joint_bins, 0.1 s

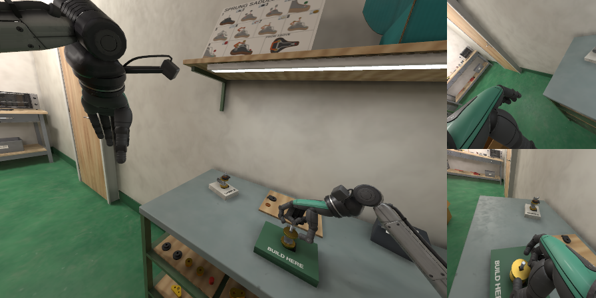R joints -22 47 63 121 90 -85 8, 364 -441 938, 3 41 -91, 100 -6 1, 30, tips 16 16 107, 16 78 108, 6 44 74, -10 40 66, -22 40 59. L joints 125 13 -76 76 75 -97 61, 563 -28 1164, 0 0 -100, -100 0 0, 96, tips 15 12 123, 21 -106 124, 4 -106 125, -13 -107 122, -28 -104 102. Torso joints 187. Base. Camera 172 -48 1280, 81 -52 -27, -51 -85 10

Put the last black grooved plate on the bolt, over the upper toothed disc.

133 145 124 114 129 128 122 81 128 128 128 128 128 128 128 128 128 128 128 128 128 128 128 128 128 128 127 128 128 128 255 128 128 128 128 128 128 128 128 128 128 128 128 128 128 128 128 128 128 128
